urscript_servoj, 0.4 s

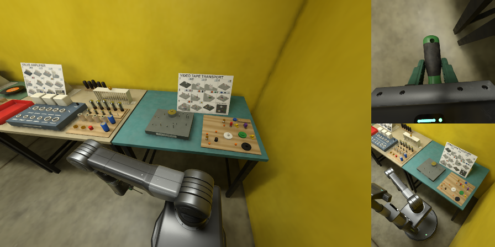R joints -81 92 80 0 -13 9, 200 498 483, 5 35 -94, 95 -29 -5, 33. Torso joints 439. Base. Head 8 43. Camera -88 15 1485, 72 10 -69, 14 -99 0
servoj([-1.4221, 1.6017, 1.3984, 0.0036, -0.2226, 0.1547])
rq_move(179)
set_torso([0.439])
set_base([0.000, 0.000, 0.0000])
set_head([0.1409, 0.7591])

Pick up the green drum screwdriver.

servoj([-1.4220, 1.6311, 1.3719, 0.0032, -0.2248, 0.1550])
rq_move(254)
set_torso([0.481])
set_base([0.000, 0.000, -0.0004])
